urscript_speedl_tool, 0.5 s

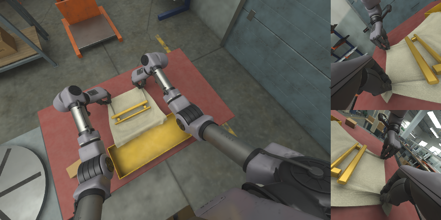R -153 683 416, -11 99 -1, -98 -11 -14, 0, tips 15 37 126, 21 49 125, 5 49 126, -12 43 56, -28 40 51. L -326 683 318, 6 99 9, -66 11 -75, 0, tips 15 -38 125, 21 -50 126, 5 -48 126, -12 -41 58, -27 -38 53. Base. Camera 711, 0 93 36, 100 0 0

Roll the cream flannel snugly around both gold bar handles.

speedl(in_tool([-0.087, 0.031, 0.009, -0.09, -0.41, 0.09]), a=5) # right
rq_move(255) # right
set_thumb([0.000, 0.000, 0.000]) # right
set_index([0.000, 0.000, 0.000]) # right
set_middle([0.000, 0.000, 0.000]) # right
set_ring([0.000, 0.000, 0.000]) # right
set_little([0.000, 0.000, 0.000]) # right
speedl(in_tool([-0.087, -0.030, 0.009, 0.09, -0.40, -0.10]), a=5) # left
rq_move(255) # left
set_thumb([0.000, 0.000, 0.000]) # left
set_index([0.000, 0.000, 0.000]) # left
set_middle([0.000, 0.000, 0.000]) # left
set_ring([0.000, -0.006, -0.005]) # left
set_little([-0.001, -0.003, -0.004]) # left
set_base([0.000, 0.000, 0.000])
